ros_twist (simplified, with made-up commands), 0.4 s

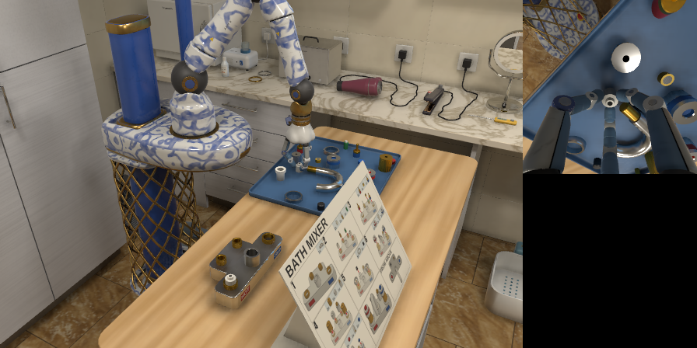R 377 129 32, 0 0 -100, 93 37 0, 22, tips 0 -19 147, 16 10 147, -16 10 147. Base. Camera 959 -1096 810, -44 74 -52, 86 50 -2

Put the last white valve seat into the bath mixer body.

twist: {linear: {x: 0.000, y: 0.000, z: 0.005}, angular: {x: 0.00, y: 0.00, z: 0.00}}
gripper: {position: 0.004}
thumb: {thumb_x: 0.000, thumb_y: 0.030, thumb_z: -0.015}
index: {index_x: -0.037, index_y: -0.020, index_z: -0.022}
middle: {middle_x: 0.036, middle_y: -0.020, middle_z: -0.022}
cmd_vel: {linear: {x: 0.000, y: 0.000}, angular: {z: 0.000}}
